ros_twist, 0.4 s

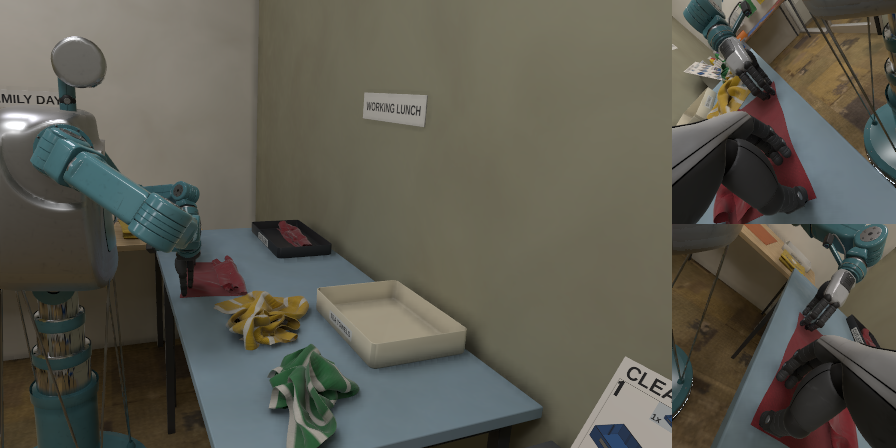R 320 -99 16, 0 0 -100, 21 98 0, 42, tips 15 18 124, 21 75 125, 4 75 125. L 352 130 17, 0 1 -100, -4 100 1, 41, tips 15 -19 124, 21 -75 125, 4 -75 125. Base. Camera 165 -1489 551, 38 89 -24, 92 -38 5

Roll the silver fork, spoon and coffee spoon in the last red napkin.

right_twist: {linear: {x: 0.000, y: 0.001, z: -0.013}, angular: {x: 0.00, y: 0.00, z: 0.00}}
right_gripper: {position: 0.042}
right_thumb: {thumb_x: 0.000, thumb_y: 0.000, thumb_z: 0.000}
right_index: {index_x: 0.000, index_y: 0.000, index_z: 0.000}
right_middle: {middle_x: 0.000, middle_y: 0.000, middle_z: 0.000}
left_twist: {linear: {x: 0.000, y: 0.000, z: -0.014}, angular: {x: 0.00, y: 0.00, z: 0.00}}
left_gripper: {position: 0.042}
left_thumb: {thumb_x: 0.000, thumb_y: 0.000, thumb_z: 0.000}
left_index: {index_x: 0.000, index_y: 0.000, index_z: 0.000}
left_middle: {middle_x: 0.000, middle_y: 0.000, middle_z: 0.000}
cmd_vel: {linear: {x: 0.000, y: 0.000}, angular: {z: 0.000}}
